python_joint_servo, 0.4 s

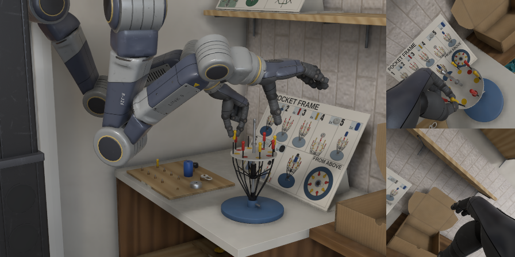R joints -74 15 135 137 45 -78 -46, 380 -360 376, 57 -9 -82, 81 -14 57, 96, tips 15 -12 123, 21 106 124, 4 106 125, -13 107 122, -28 104 102. L joints -2 34 -51 90 2 -84 43, 482 -59 234, 0 0 -100, -98 21 1, 0, tips 15 -38 124, 16 -56 126, 7 -46 63, -10 -43 56, -22 -42 51. Torso joints 716. Base. Camera -487 -1110 597, 60 76 -24, 78 -62 0
right.servo_j([-1.286, 0.256, 2.359, 2.394, 0.785, -1.369, -0.802])
right.gripper.move(0.096)
right.move_thumb(0.015, -0.012, 0.123)
right.move_index(0.021, 0.106, 0.124)
right.move_middle(0.004, 0.106, 0.125)
right.move_ring(-0.013, 0.107, 0.122)
right.move_little(-0.028, 0.104, 0.102)
left.servo_j([-0.043, 0.592, -0.888, 1.571, 0.028, -1.467, 0.751])
left.gripper.move(0.000)
left.move_thumb(0.015, -0.038, 0.124)
left.move_index(0.016, -0.056, 0.126)
left.move_middle(0.007, -0.046, 0.063)
left.move_ring(-0.010, -0.043, 0.056)
left.move_little(-0.022, -0.042, 0.051)
torso.move(0.716)
base.move(0.000, 0.000, 0.000)

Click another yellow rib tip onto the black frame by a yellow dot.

right.servo_j([-1.286, 0.255, 2.358, 2.394, 0.785, -1.369, -0.801])
left.servo_j([-0.037, 0.586, -0.888, 1.571, 0.027, -1.457, 0.748])
left.move_thumb(0.016, -0.045, 0.123)
left.move_index(0.017, -0.049, 0.123)
left.move_middle(0.007, -0.045, 0.065)
left.move_ring(-0.010, -0.043, 0.057)
left.move_little(-0.021, -0.041, 0.051)
